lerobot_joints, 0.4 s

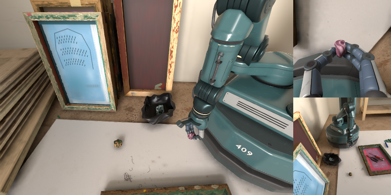R joints -42 -49 41 142 0 -3 108, 160 296 140, 0 1 -100, 95 -30 -1, 8, tips 0 -16 122, 10 7 124, -10 7 123. Torso joints 19. Camera 42 639 622, 57 -49 -66, -66 -75 -1
{"j1.pos": -42.2, "j2.pos": -48.9, "j3.pos": 40.5, "j4.pos": 142.2, "j5.pos": 0.1, "j6.pos": -3.1, "j7.pos": 108.3, "grip.pos": 8, "thumb_x.pos": 0.0, "thumb_y.pos": -15.6, "thumb_z.pos": 122.1, "index_x.pos": 9.7, "index_y.pos": 7.0, "index_z.pos": 123.5, "middle_x.pos": -9.7, "middle_y.pos": 6.8, "middle_z.pos": 123.4, "t1.pos": 18.8}

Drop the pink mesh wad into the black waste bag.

{"j1.pos": -20.1, "j2.pos": -56.3, "j3.pos": 33.3, "j4.pos": 135.8, "j5.pos": 0.6, "j6.pos": 10.5, "j7.pos": 94.4, "grip.pos": 7, "thumb_x.pos": 0.0, "thumb_y.pos": -15.4, "thumb_z.pos": 121.6, "index_x.pos": 9.7, "index_y.pos": 6.1, "index_z.pos": 122.9, "middle_x.pos": -9.7, "middle_y.pos": 6.3, "middle_z.pos": 123.3, "t1.pos": 21.4}
